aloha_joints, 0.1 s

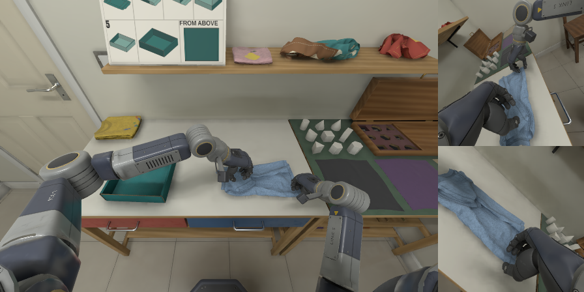R joints 62 7 -37 104 -155 74 149, 457 -312 823, 6 1 -100, 99 14 6, 23, tips 15 28 125, 21 65 125, 4 66 125, -13 66 122, -28 68 109. L joints 21 73 -87 91 75 -54 -4, 456 -72 933, 1 -3 -100, -31 95 -3, 23, tips 15 -28 124, 21 -66 125, 4 -66 125, -13 -66 122, -28 -68 109. Torso joints 583. Base. Head 0 46. Camera 114 -1 1446, 70 0 -72, 0 -100 0
[0.373, 1.270, -1.516, 1.586, 1.317, -0.950, -0.076, 0.24, 0.015, -0.028, 0.124, 0.021, -0.066, 0.125, 0.004, -0.066, 0.125, -0.013, -0.066, 0.122, -0.028, -0.068, 0.109, 1.081, 0.118, -0.639, 1.820, -2.701, 1.300, 2.597, 0.24, 0.015, 0.028, 0.125, 0.021, 0.065, 0.125, 0.004, 0.066, 0.125, -0.013, 0.066, 0.122, -0.028, 0.068, 0.109, 0.583, 0.000, 0.000, 0.000, -0.001, 0.799]

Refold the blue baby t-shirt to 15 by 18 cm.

[0.373, 1.270, -1.516, 1.586, 1.317, -0.950, -0.076, 0.24, 0.015, -0.028, 0.124, 0.021, -0.066, 0.125, 0.004, -0.066, 0.125, -0.013, -0.066, 0.122, -0.028, -0.068, 0.109, 1.081, 0.105, -0.636, 1.801, -2.702, 1.274, 2.580, 0.24, 0.015, 0.028, 0.124, 0.021, 0.065, 0.125, 0.004, 0.066, 0.125, -0.013, 0.065, 0.122, -0.028, 0.068, 0.109, 0.583, 0.000, 0.000, 0.000, -0.001, 0.797]
